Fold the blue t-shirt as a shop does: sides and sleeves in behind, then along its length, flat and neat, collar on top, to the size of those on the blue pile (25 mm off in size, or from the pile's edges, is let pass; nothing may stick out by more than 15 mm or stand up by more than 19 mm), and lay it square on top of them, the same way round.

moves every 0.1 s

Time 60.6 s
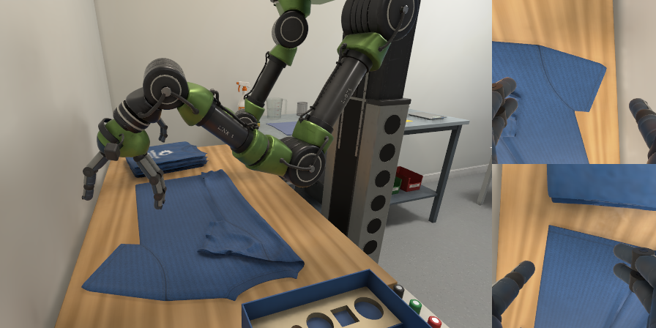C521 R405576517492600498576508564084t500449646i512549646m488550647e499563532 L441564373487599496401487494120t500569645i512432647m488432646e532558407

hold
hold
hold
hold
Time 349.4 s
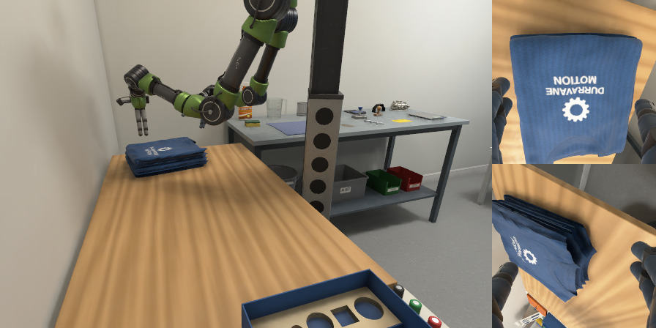C521 R426582642475578443563558552126t500428646i512570647m488571647e512547622 L386570551491599514459484590126t500575646i512426646m488426647e476544501

R515476497507501502500 L530485479499503501500
R516477497506501502500 L533487477499503501500
R517479496506501502500 L535488476500503502500
R517481496506501502500 L536489475500503502500
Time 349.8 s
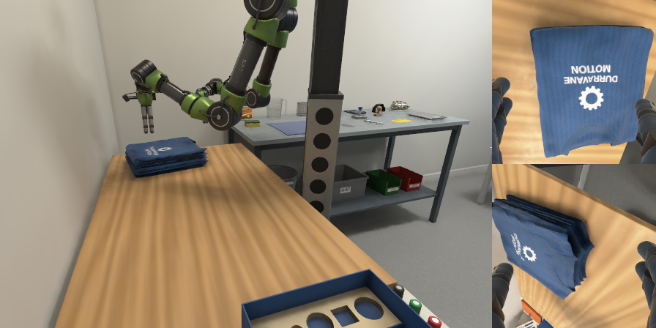C521 R429576642473581448563555555126t500425645i512574646m488574647e516549618 L394566546490599513461484591126t500575646i512426647m488426647e484548497

R517482496507501502500 L536490475
R517484496507501502500 L536491475500503501500
R517486496506501502500 L536493475
R517488496506501501500 L536494476499502501500
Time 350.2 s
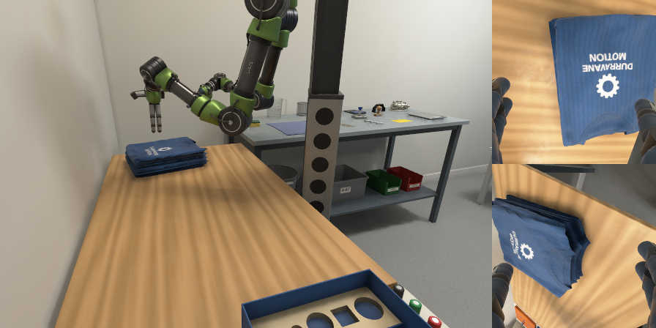C521 R435570641470584455562552558126t500425645i512574646m488574646e520551614 L406563538488598514464483592126t500575646i512426647m488426647e493551493

R517489496505500501500 L535495477499502501500
R516491496505500501500 L533496478499502501500
R515492496505500502500 L531497479500503501500
R514494496505501502500 L528497482
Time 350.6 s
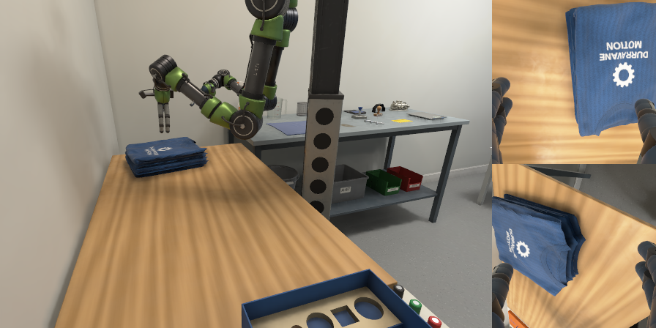C521 R440567640469586460562550561126t500425645i512574646m488574646e524552611 L417562531487598514467483593126t500575646i512426647m488426647e502554490

R512494497505501502500 L524498484500502501500
L516498489
hold
R502499499
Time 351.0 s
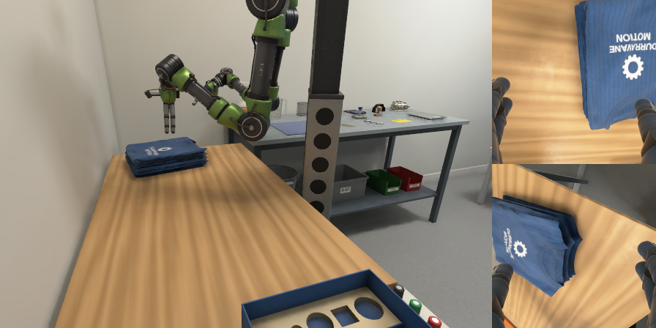C521 R443566640467587464562548562126t500425645i512574646m488574646e526553609 L423561527486598514468482593126t500575646i512426647m488426647e508554488

L502500499
hold
hold
hold
hold
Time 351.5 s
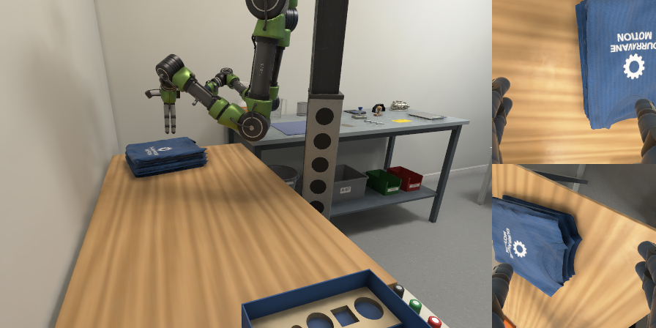C521 R443566640467587464562548562126t500425645i512574646m488574646e526553609 L423561527487598514468483593126t500575646i512426647m488426647e508554488

R501500500
hold
hold
hold
hold
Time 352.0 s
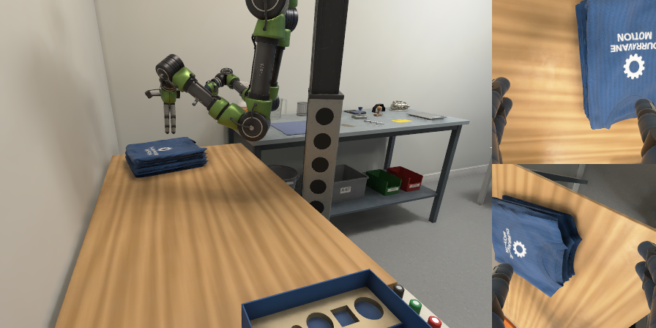C521 R443566640467587464562548562126t500425645i512574646m488574646e526553609 L423561527487598514468483593126t500575646i512426647m488426647e508554488

hold
hold
hold
hold
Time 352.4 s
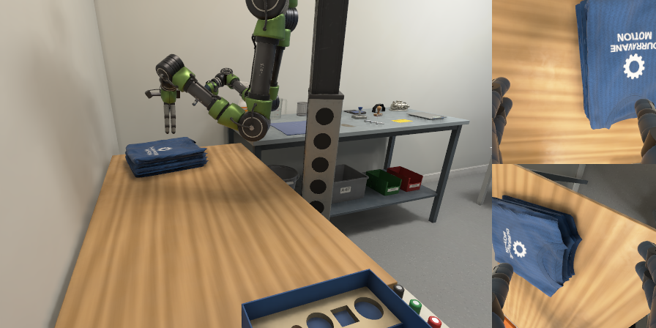C521 R443566640467587464562548562126t500425645i512574646m488574646e526553609 L423561527487598514468483593126t500575646i512426647m488426647e508554488

hold
hold
hold
hold
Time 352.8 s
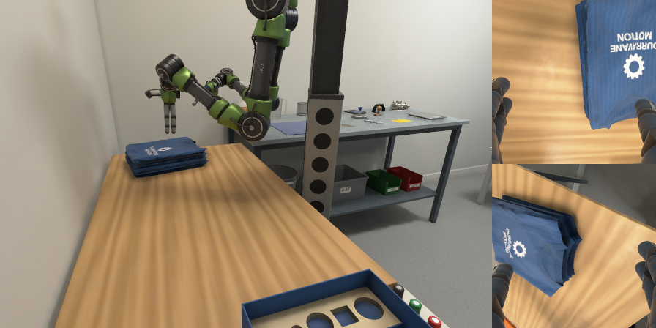C521 R443566640467588464562548562126t500425645i512574646m488574646e526553609 L423561527487598514468483593126t500575646i512426647m488426647e508554488

done
